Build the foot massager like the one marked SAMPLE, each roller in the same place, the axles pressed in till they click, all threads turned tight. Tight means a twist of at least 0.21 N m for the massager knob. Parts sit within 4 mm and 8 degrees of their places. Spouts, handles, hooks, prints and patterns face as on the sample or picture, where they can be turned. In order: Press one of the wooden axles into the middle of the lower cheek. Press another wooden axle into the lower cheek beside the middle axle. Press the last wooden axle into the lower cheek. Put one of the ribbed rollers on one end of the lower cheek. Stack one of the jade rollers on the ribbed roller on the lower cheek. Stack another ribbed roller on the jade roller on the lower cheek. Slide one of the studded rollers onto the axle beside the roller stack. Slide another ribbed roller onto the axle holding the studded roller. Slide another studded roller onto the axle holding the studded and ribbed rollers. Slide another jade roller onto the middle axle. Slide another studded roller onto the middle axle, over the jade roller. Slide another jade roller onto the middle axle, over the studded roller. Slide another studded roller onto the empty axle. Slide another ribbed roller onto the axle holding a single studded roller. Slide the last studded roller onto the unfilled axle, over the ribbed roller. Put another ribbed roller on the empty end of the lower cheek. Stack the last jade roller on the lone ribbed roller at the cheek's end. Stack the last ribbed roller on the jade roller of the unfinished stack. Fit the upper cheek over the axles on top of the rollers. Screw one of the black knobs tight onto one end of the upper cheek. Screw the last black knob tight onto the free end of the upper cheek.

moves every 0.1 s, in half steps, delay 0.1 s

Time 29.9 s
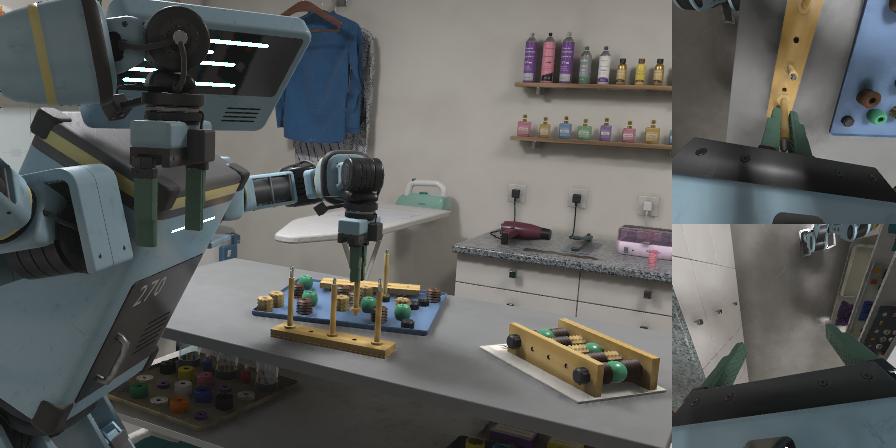C509 R458539464500600500523500597110e387503443 L516589632500600500542500591011e483547700

L500508500
L500506500
hold
hold
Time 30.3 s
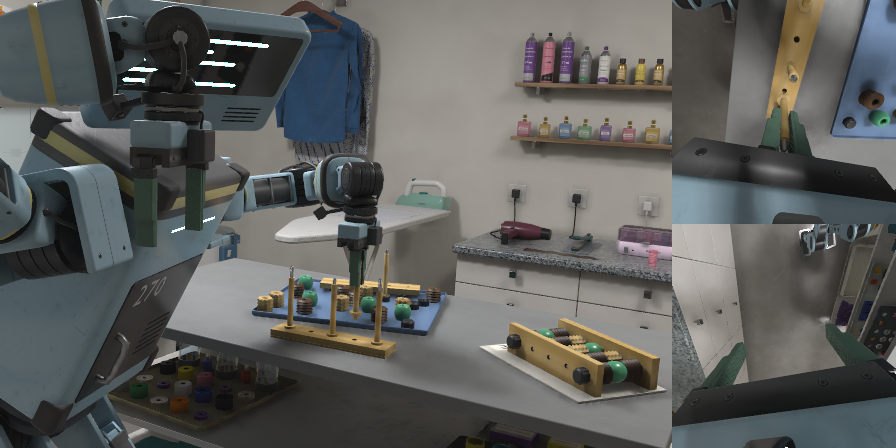C509 R458539464500600500523500597110e387503443 L516590632500600500542500591011e483548700

hold
L501516502
L501534502
L501546502
L500548500
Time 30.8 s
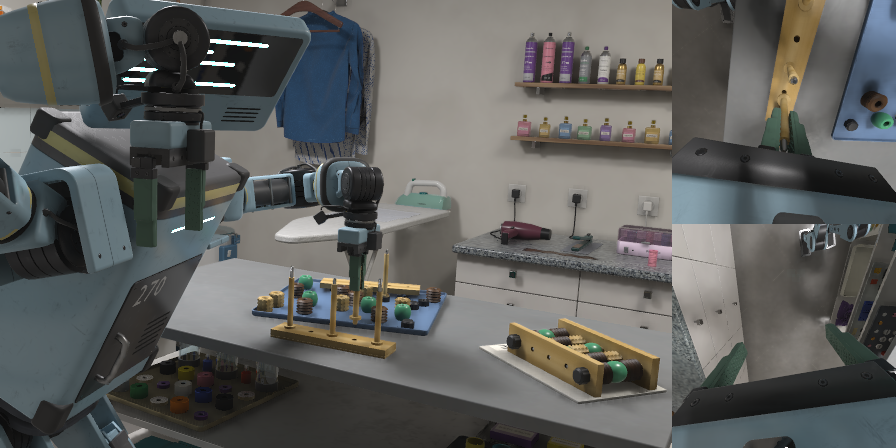C509 R458539464500600500523500597110e387503443 L516594633500600500542500591011e482549700

L500540500
L500528500
L500520500
L500518500
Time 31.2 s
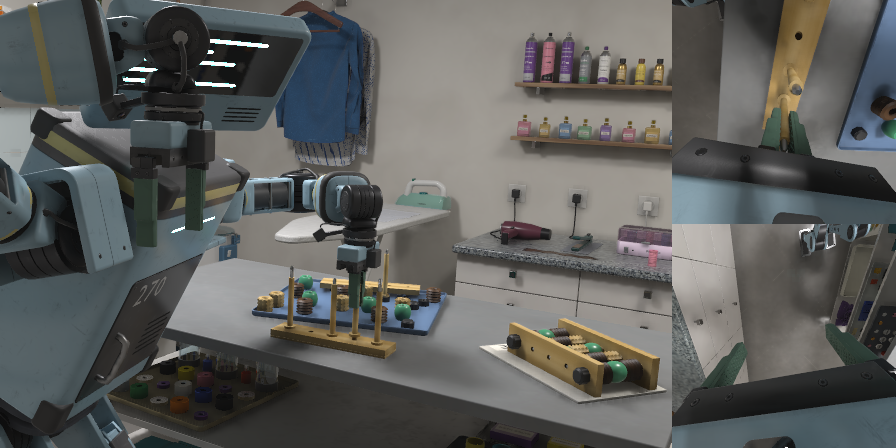C509 R458539464500600500523500597110e387503443 L516602633500600500543500591011e482552701

L500512500
hold
hold
L500516500
L500524500
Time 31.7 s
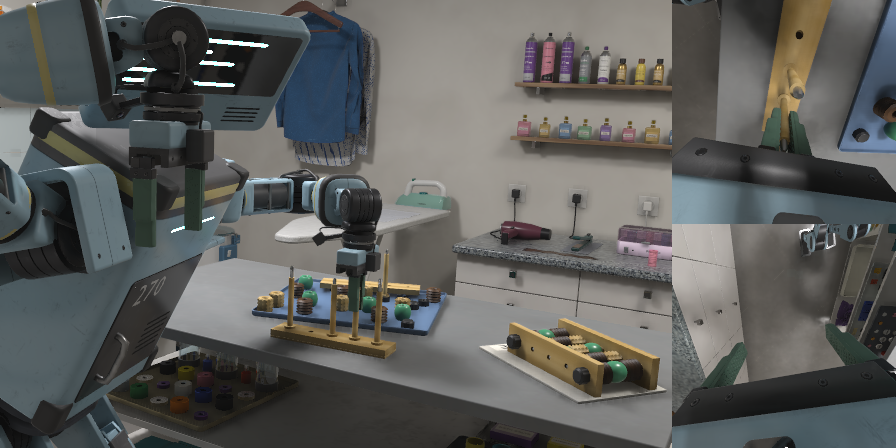C509 R458539464500600500523500597110e387503443 L516604633500600500543500591011e481552701

L500530500
L503536501
L503538501
hold
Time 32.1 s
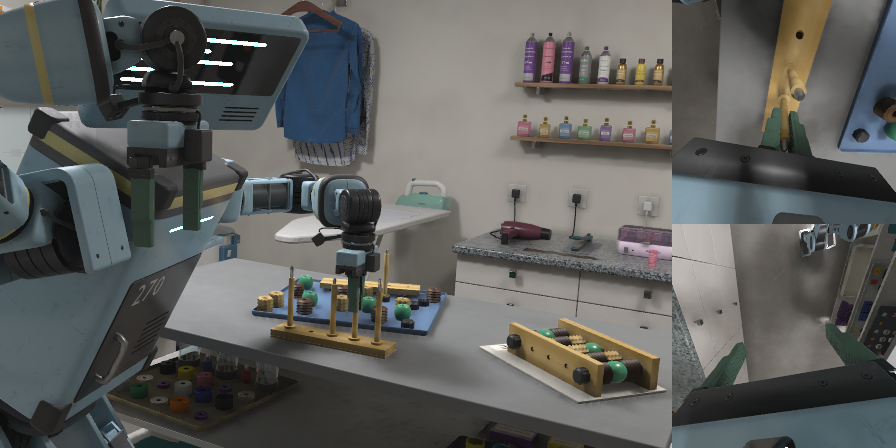C509 R458539464500600501523500597110e387503443 L516604632501600500543499591011e482552701

L503532501
L503524501
L503510501
L503498501
L503496501
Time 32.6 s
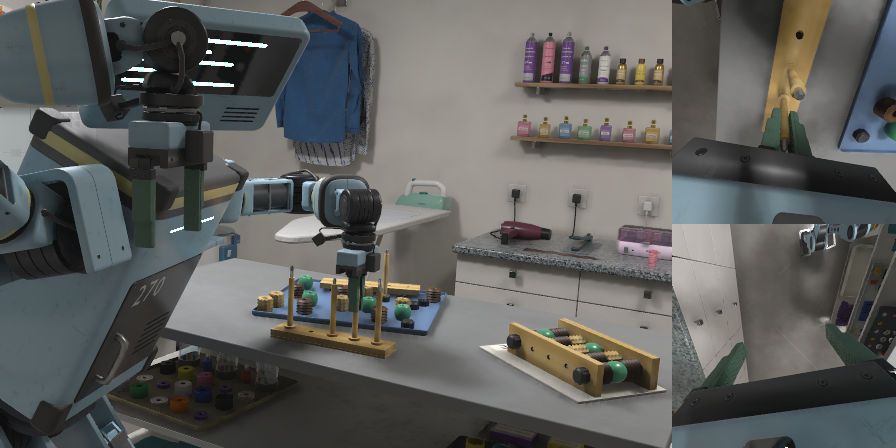C509 R458539464500600500523500597110e387503443 L516604632500600500543500590011e482552701

L500496500
hold
hold
hold
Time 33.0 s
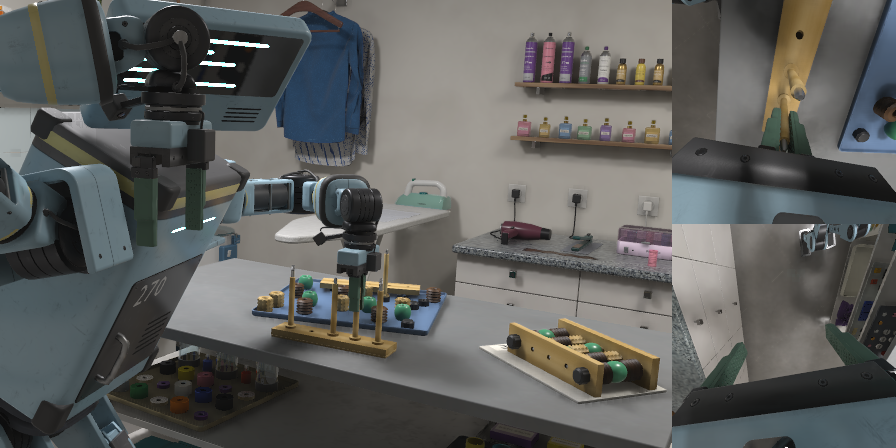C509 R458539464500600500523500597110e387503443 L517604633500600500543500591011e481552701

L500498500501498502525
hold
L500498500500500500500
hold
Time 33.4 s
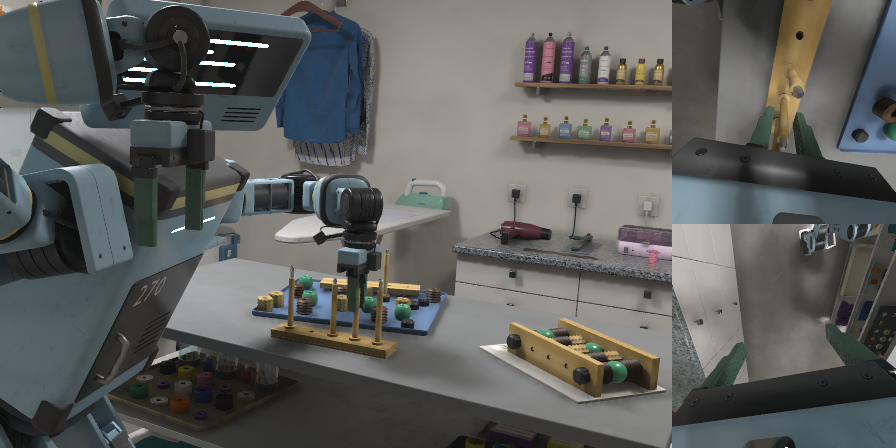C509 R458539464500600500523500597110e387503443 L517603633500600500542500591035e482552701

L500500500
L498488501
L500472500
L500454500e502478499
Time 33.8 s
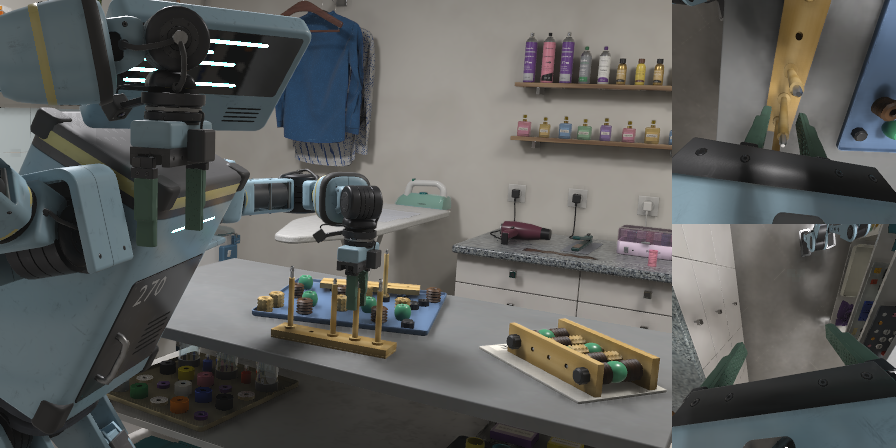C509 R458539464500600500523500597110e387503443 L517600633500600500542500591036e482551701

L500438500e505476496
L500422500
L500418500
L500432500
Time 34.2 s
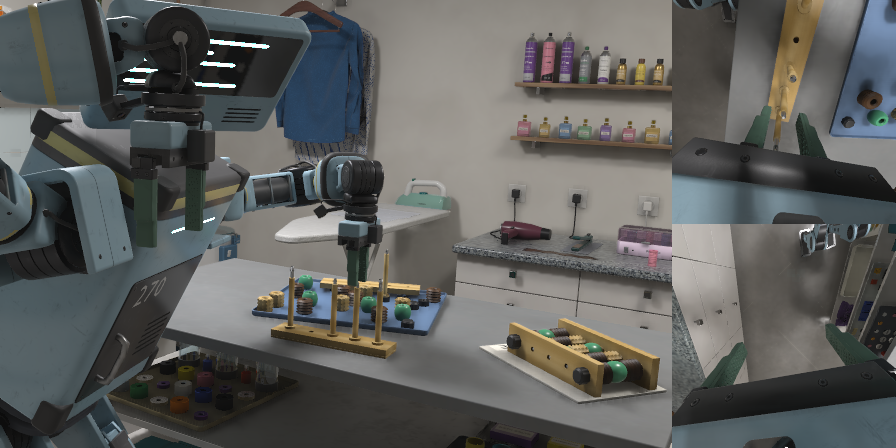C509 R458539464500600500523500597110e387503443 L517587633500600500542500591036e482548700

L500456500
L500478500
hold
hold
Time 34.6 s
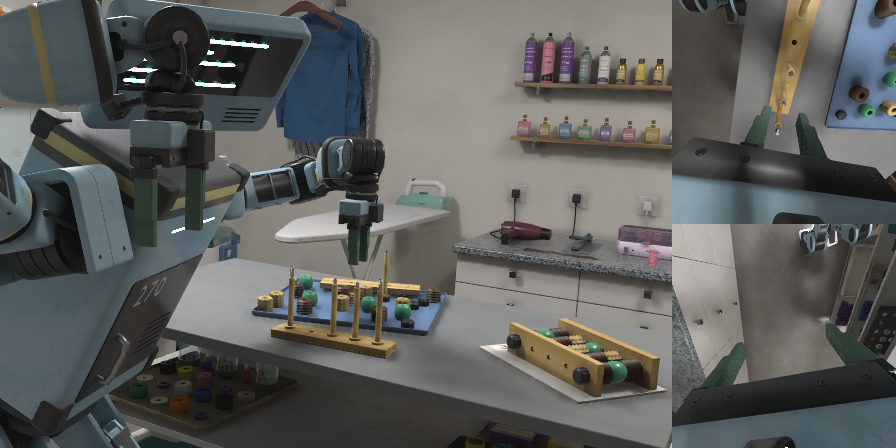C509 R458539464500600500523500597110e387503443 L516579633500600500542500591036e484545699

hold
B496501503
B484505512
B469509523
B459511529
